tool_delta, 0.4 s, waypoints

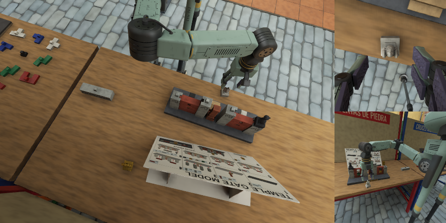R 315 665 398, 0 100 0, -100 0 10, 60. Base. Camera 761, 4 93 36, 100 -5 0

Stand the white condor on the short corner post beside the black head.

R500500515500500500500 B500500500
